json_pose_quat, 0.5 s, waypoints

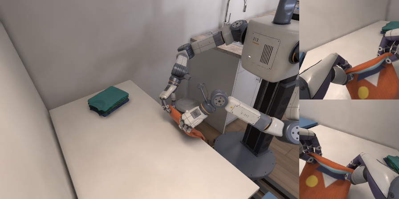R 628 -66 901, 2 37 -93, 100 7 5, 4, tips 15 35 125, 22 53 126, 3 53 126, -12 47 121, -28 49 109. L 620 64 900, 7 -37 -93, -100 -7 -5, 3, tips 15 -35 125, 22 -54 126, 4 -53 126, -13 -46 121, -27 -49 109. Base. Camera 995 636 1567, -27 -76 -59, -92 39 -8
{"right": {"position": [0.628, -0.066, 0.901], "rotation": [0.121, -0.664, -0.723, -0.148], "gripper": 0.004, "thumb": [0.015, 0.035, 0.125], "index": [0.022, 0.053, 0.126], "middle": [0.003, 0.053, 0.126], "ring": [-0.012, 0.047, 0.121], "little": [-0.028, 0.049, 0.109]}, "left": {"position": [0.620, 0.064, 0.900], "rotation": [0.114, 0.714, -0.674, 0.154], "gripper": 0.003, "thumb": [0.015, -0.035, 0.125], "index": [0.022, -0.054, 0.126], "middle": [0.004, -0.053, 0.126], "ring": [-0.013, -0.046, 0.121], "little": [-0.027, -0.049, 0.109]}, "base": [0.000, 0.000, 0.000]}

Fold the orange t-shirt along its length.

{"right": {"position": [0.670, -0.067, 0.881], "rotation": [0.156, -0.689, -0.699, -0.110], "gripper": 0.000, "thumb": [0.017, 0.057, 0.117], "index": [0.020, 0.041, 0.121], "middle": [0.004, 0.046, 0.122], "ring": [-0.012, 0.045, 0.121]}, "left": {"position": [0.667, 0.062, 0.880], "rotation": [0.156, 0.707, -0.680, 0.112], "gripper": 0.000, "thumb": [0.017, -0.058, 0.117], "index": [0.020, -0.042, 0.121], "middle": [0.005, -0.047, 0.123], "ring": [-0.012, -0.046, 0.121], "little": [-0.027, -0.050, 0.109]}, "base": [0.000, 0.000, 0.001]}
